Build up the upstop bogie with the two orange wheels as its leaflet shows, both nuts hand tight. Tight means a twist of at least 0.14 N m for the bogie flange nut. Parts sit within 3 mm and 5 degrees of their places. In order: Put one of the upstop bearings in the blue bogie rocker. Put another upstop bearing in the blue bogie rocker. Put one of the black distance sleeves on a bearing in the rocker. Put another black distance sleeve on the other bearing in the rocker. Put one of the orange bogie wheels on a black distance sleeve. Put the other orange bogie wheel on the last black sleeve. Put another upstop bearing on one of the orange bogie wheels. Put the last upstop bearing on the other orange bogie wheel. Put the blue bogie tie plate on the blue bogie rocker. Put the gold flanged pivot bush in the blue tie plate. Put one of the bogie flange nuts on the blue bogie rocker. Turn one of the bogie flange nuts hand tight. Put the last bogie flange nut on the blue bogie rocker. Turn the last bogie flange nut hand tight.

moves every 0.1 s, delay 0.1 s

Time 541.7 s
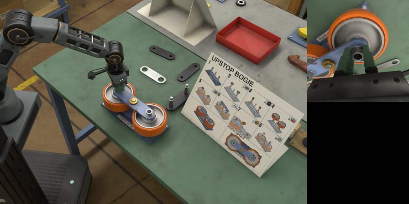C551 R460777501500600500476500597024e385689490

R499500500501552500500
R499500500501553500500
R499500500501552500500
R499500500501552500500
R499500500501552500500
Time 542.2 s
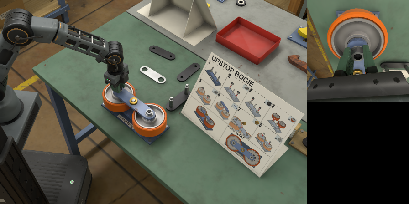C551 R460777501500600500569500573024e385689490

R499500500501553500500
R500500500500553500500
R500500500500553500500
R500500500501552500500
R500500500501552500500
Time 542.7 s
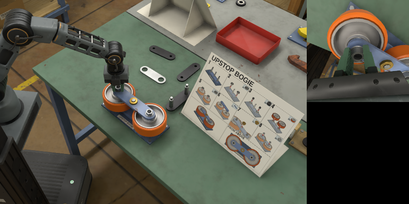C551 R460777501501600500596500471024e385689490

R500500500501552500500
R500500500500552500500
R500500500500552500500
R500500500500540500500
R500500500500520500500
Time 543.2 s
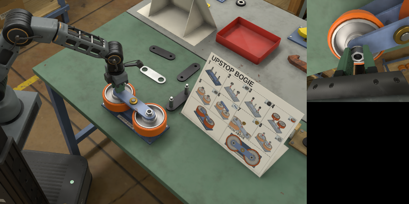C551 R460777501501600500540499408024e385689490

hold
hold
R500500500500500500512
hold
hold
hold
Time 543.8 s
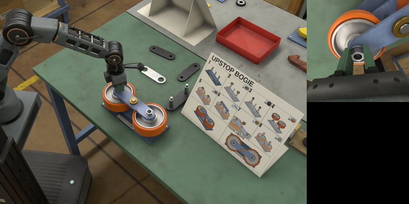C551 R460777501501600500539499408036e385689490

R500499500500496500500
R500499500500477500500
R500500500500457500500
R500500500500449500500
R499500500500448500500
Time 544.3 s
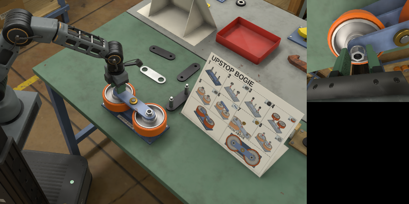C551 R460777501501600500575500434036e385689490

R499500500500448500500
R500500500500448500500
R500500500500448500500
R500500500499447500500
R500500500499447500500
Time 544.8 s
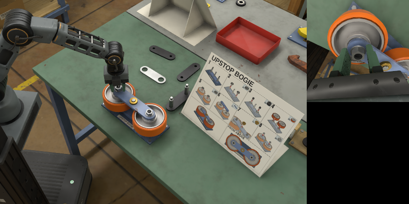C551 R460777501500600500593500536036e385689490

R500500500500447500500
R500500500500447500500
R500500500500448500500
R500500500500448500500
R500500500499448500500
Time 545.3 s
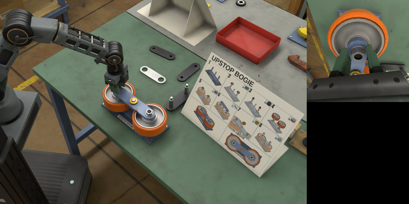C551 R460777501500600500528500596036e385689490

R500500500499448500500
R500500500500447500500
R500500500500448500500
R500500500499448500500
R500500500499447500500
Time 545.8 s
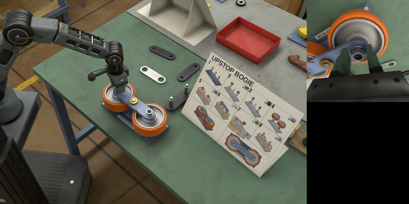C551 R460777500500600500434500576036e385689490

R500500500500447500500
R500500500500448500500
R500499500499448500500
R500499500499448500500
R500500500500447500500
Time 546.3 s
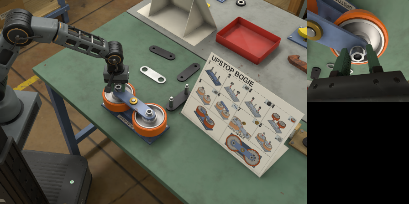C551 R460777501500600499401500485036e385689490

R500500500500448500500
R500500500500452500500
R500500500500470500500
hold
R500500500500499500500
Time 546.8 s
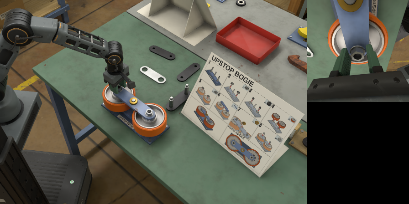C551 R460777501501600500440500420036e385689490

R500500500500500500485
hold
hold
hold
hold
hold
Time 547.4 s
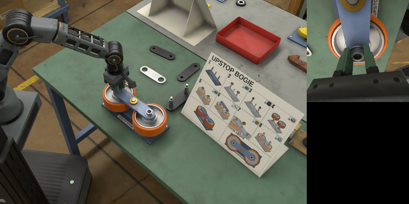C551 R460777501501600500440500420024e385689490

R499500500500504500500
R499500500500522500500
R499500500500542500496
R499500500500551500500
R499500500500552500500
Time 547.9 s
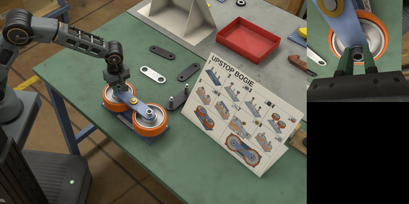C551 R460777501501600499404500471024e385689490

R499500500501553500500
R499500500501553500500
R499500500500553500500
R499500500500553500500
R499500500501553500500
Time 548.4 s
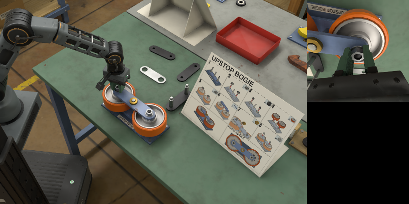C551 R460777501500600499424501565024e385689490

R499500500501553500500
R499500500501553500500
R499500500501552500500
R500500500501552500500
R500500500501553500500
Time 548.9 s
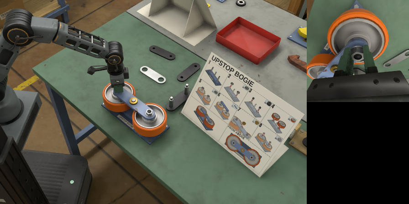C551 R460777501500600500515500599024e385689490

R500500500501553500500
R500500500501553500500
R500500500501552500500
R500500500501553500500
R500500500501553500500
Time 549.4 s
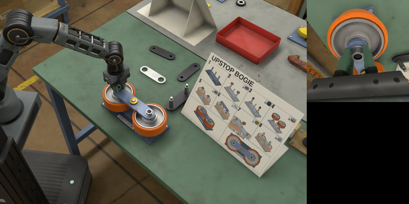C551 R460778501500600500592500540024e385689490

R500500500500552500500
R500500500500552500500
R500500500501553500500
R500500500501552500500
R500500500500552500500
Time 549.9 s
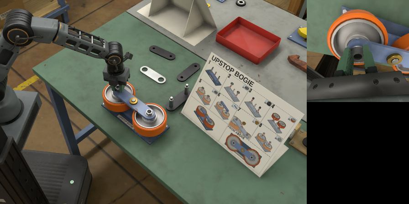C551 R460778501501600501588500453024e385689490

R499500500500553500500
R499500500500549500500
R499500500500530500500
R499500500500510500500
hold
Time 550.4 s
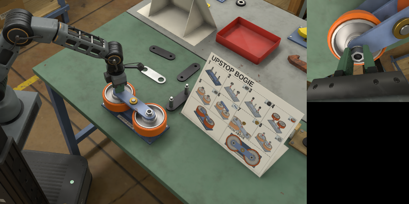C551 R460778501501600500539499408024e385689490

hold
R499500500500500500512
hold
hold
hold
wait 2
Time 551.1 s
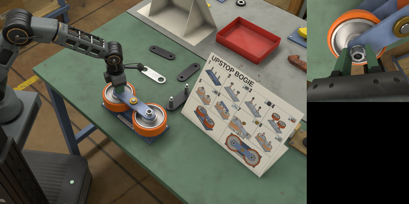C551 R460778501501600500539499408036e384689490

R501500500500496500500
R500500500500477500500
R500500500500458500500
R500499500500449500500
R500500500499447500500
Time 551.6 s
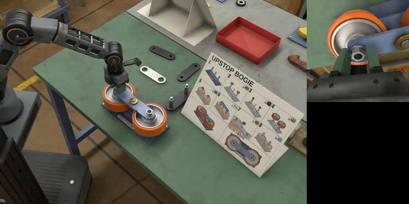C551 R460778501501600500586499450036e385689490

R500500500499448500500
R500500500500448500500
R500500500500448500500
R500500500499448500500
R500500500499447500500
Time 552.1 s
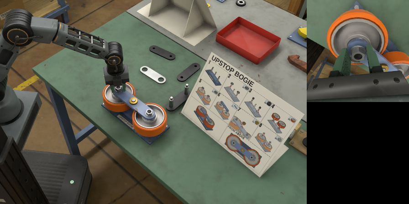C551 R460778501501600500589499546036e385689490

R500500500500448500500
R500500500500448501500
R500500500499448500500
R500500500499448500500
R500499500500448500500
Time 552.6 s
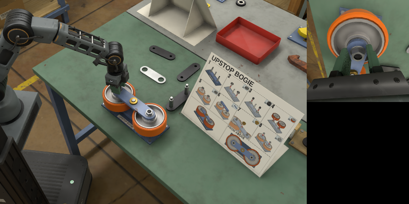C551 R460778501500600500519500598036e385689490

R500500500500448500500
R500500500500448500500
R500500500499447500500
R500500500499448500500
R500500500500448500500
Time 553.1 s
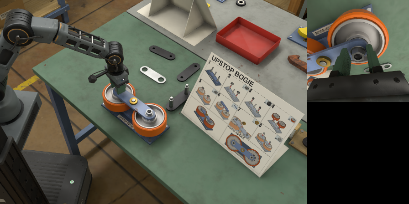C551 R460778501500600499427501569036e385689490

R500500500500447500500
R500500500499447500500
R500500500499447500500
R500500500500448500500
R500500500500448500500
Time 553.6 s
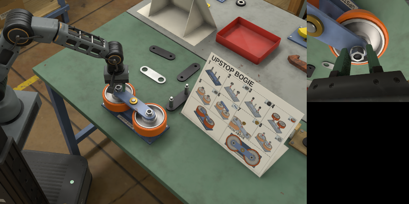C551 R460778501500600500406500465036e385689490

R500499500499448500500
R500499500499451500500
R500500500500470500500
hold
R500500500500499500500
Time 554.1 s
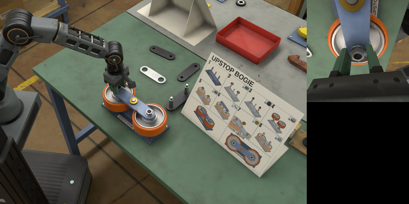C551 R460778501501600499440500420036e385689490

R500500500500500500485
hold
hold
hold
hold
hold
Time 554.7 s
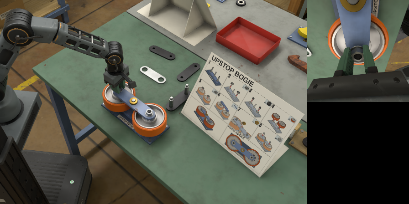C551 R460778501501600499440500420024e385689490

R500500500500504500500
R500500500500522500496
R500500500500542500500
R500500500501551500500
R500500500501553500500
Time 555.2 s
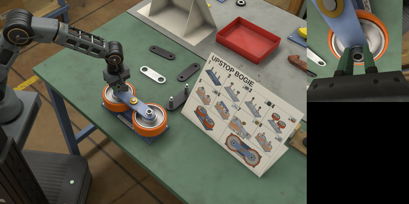C551 R460778501500600499407500462024e385689490

R500500500500552500500
R500500500500552500500
R500500500501552500500
R500500500501552500500
R500500500500553500500
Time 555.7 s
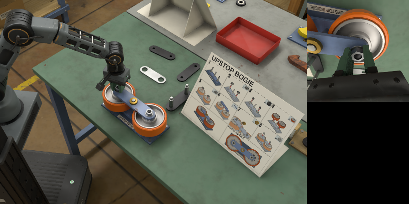C551 R460778501500600500424500565024e385689490

R500500500500553500500
R500500500500553500500
R500500500501552500500
R500500500501552500500
R500500500500552500500
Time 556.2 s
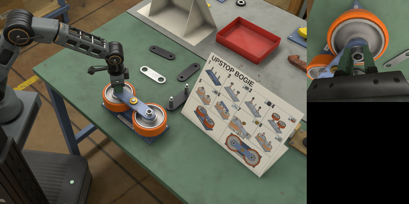C551 R460778501500600500515500599024e385689490

R500500500500553500500
R500500500501553500500
R500500500501552500500
R500500500500552500500
R500500500500552500500
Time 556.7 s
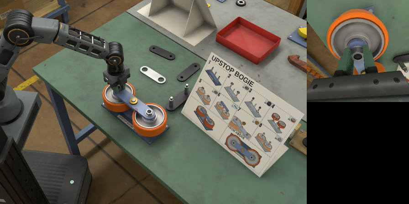C551 R460778501500600500591500540024e385689490

R500500500500553499500
R500500500500553499500
R500500500501552500500
R500500500501552500500
R500500500500553500500
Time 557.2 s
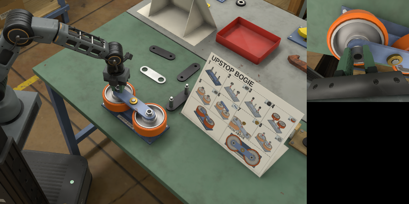C551 R460778501501600500583500444024e385689490

R500500500500553500500
R500500500500548500500
R500500500500530500500
hold
R500500500500502500500
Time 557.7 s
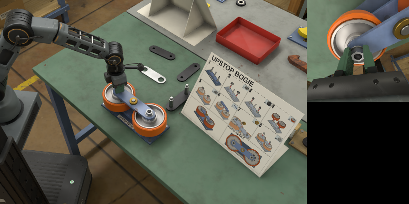C551 R460778501501600500539499408024e385689490

hold
hold
R500500500500500500512
hold
hold
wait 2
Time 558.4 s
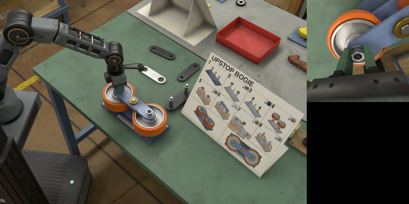C551 R460778501501600500539499408035e385689490

hold
R500500500500496500500
R500500500500477500500
R500499500500458500500
R500499500500450500500
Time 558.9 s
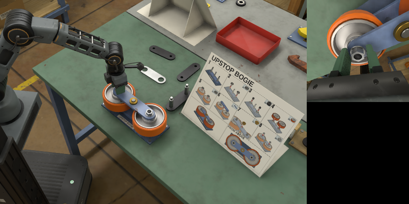C551 R460778501501600500560500420036e385689490

R500500500500447500500
R500500500500448500500
R500500500500448500500
R500500500500448500500
R500500500499447500500
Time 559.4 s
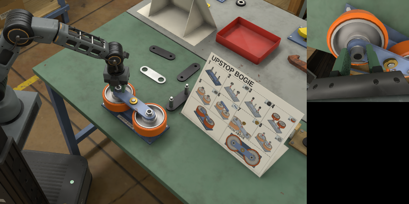C551 R460778501500600501598500517036e385689490

R500500500499448500500
R500500500500447500500
R500500500500447500500
R500500500500448500500
R500500500500448500500
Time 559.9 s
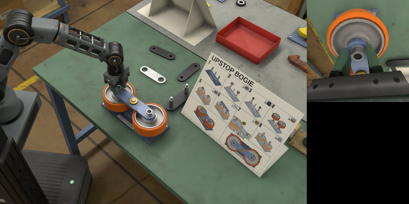C551 R460778501500600500547500588036e385689490

R500500500499448500500
R500500500499448500500
R500500500500447500500
R500500500500447500500
R500500500499448500500
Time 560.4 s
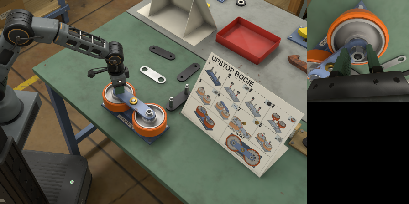C551 R460778500500600500451500587036e385689490

R500500500499448500500
R500500500500448500500
R500500500500448500500
R500500500499448500500
R500500500499447500500
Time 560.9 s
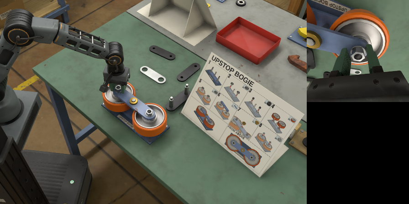C551 R460778501500600499400500505036e385689490

R500500500500447500500
R499500500500448500500
R499499500500451500500
R500499500500470500500
hold
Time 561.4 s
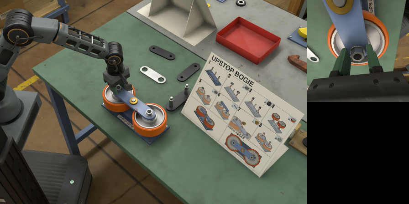C551 R460778501501600500437500422036e385689490

R500500500500499500500
R500500500500500500485
hold
hold
hold
hold
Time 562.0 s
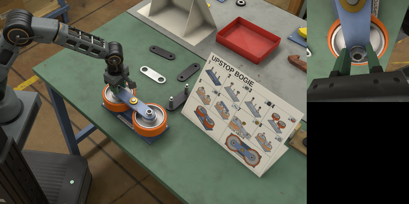C551 R460778500501600500440500420027e385689490

hold
R500500500500504500500
R500500500500522500496
R500500500500542500500
R500500500500551500500
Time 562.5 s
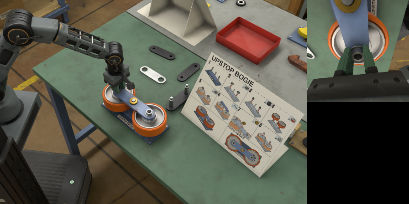C551 R460778501501600500423500437024e385689490

R500500500500552500500
R500500500500552500500
R500500500501553500500
R500500500501553500500
R500500500500552500500
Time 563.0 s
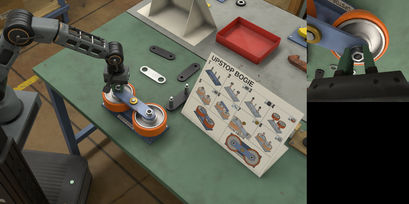C551 R460778501500600500409500540024e385689490

R500500500500553500500
R500500500501553500500
R500500500501552500500
R500500500500552500500
R500500500500553500500
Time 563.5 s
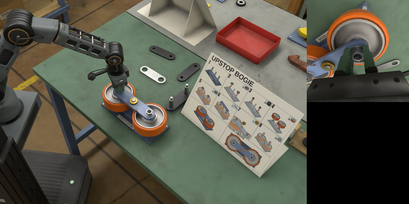C551 R460778501500600500485500599024e385689490

R500500500501553500500
R500500500501552500500
R500500500500552500500
R500500500500552500500
R500500500501553499500
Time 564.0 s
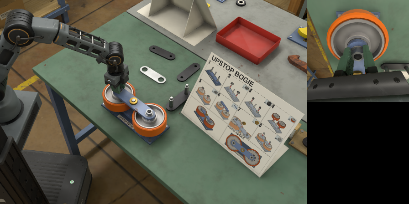C551 R460778501500600500569500572024e385689490

R500500500501552499500
R500500499500552500500
R500500499500552500500
R500500499501553500500
R500500500501553500500
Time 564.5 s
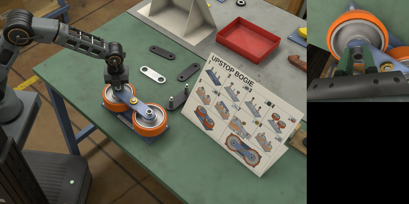C551 R460778501501600500598499480024e385689490

R500500500500552500500
R500500500500552500500
R500500499500548500500
R500500499500530500500
R500500500500511500500
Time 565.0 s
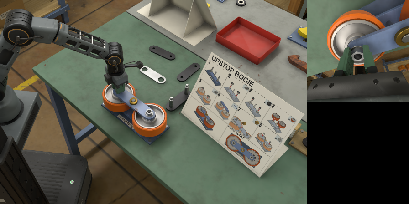C551 R460778501501600500543500410024e385689490

hold
hold
R500500500500499500512
hold
R500500499500500500500
